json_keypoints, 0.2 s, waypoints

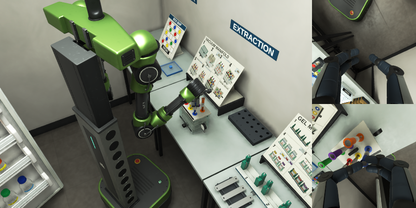R 383 -262 1045, 13 9 -99, -75 -64 -16, 5, tips 0 -11 128, 12 11 131, -12 11 130. L 202 482 946, 7 -12 -99, -50 86 -14, 22, tips 0 20 146, 12 -19 146, -12 -18 146. Base. Camera -482 -950 2148, 45 54 -71, 72 -69 -7
{"right": {"points": [367.1, -273.1, 1163.7, 392.1, -253.9, 1047.3, 373.5, -269.8, 1043.3], "thumb": [0.0, -11.1, 128.1], "index": [11.5, 10.5, 130.8], "middle": [-11.5, 11.0, 130.4]}, "left": {"points": [193.8, 496.2, 1064.8, 191.6, 500.1, 943.0, 212.6, 464.0, 948.8], "thumb": [0.0, 20.4, 145.8], "index": [11.5, -19.2, 146.2], "middle": [-11.5, -18.5, 146.4]}, "base": [0.0, 0.0, 0.000]}

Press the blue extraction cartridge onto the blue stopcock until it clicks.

{"right": {"points": [367.2, -273.1, 1162.3, 396.0, -250.6, 1046.7, 369.6, -273.3, 1041.1], "thumb": [0.0, -18.1, 128.6], "index": [11.5, 17.6, 130.8], "middle": [-11.5, 17.5, 130.4]}, "left": {"points": [193.9, 496.1, 1064.8, 191.6, 500.1, 943.0, 212.7, 463.9, 948.8], "index": [11.5, -19.3, 146.1], "middle": [-11.5, -18.9, 146.0]}}
